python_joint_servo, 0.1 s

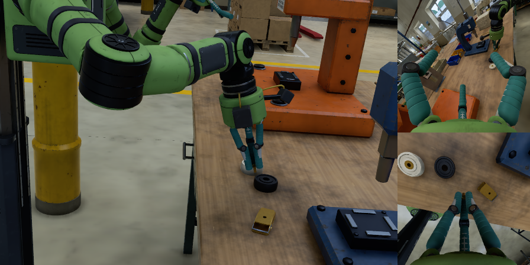R joints 63 60 -72 118 -119 83 3, 478 -256 84, 29 -3 -96, 76 -60 25, 10. L joints 15 28 20 136 -85 75 -26, 419 143 349, 48 -88 -7, -88 -47 -10, 102. Torso joints 774. Camera 312 -1116 481, 6 93 -37, 100 -3 9
right.servo_j([1.104, 1.054, -1.249, 2.055, -2.073, 1.448, 0.056])
right.gripper.move(0.010)
left.servo_j([0.268, 0.489, 0.341, 2.366, -1.489, 1.306, -0.446])
left.gripper.move(0.102)
torso.move(0.774)

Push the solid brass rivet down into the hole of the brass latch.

right.servo_j([1.153, 1.051, -1.229, 1.720, -1.835, 1.521, -0.279])
right.gripper.move(0.007)
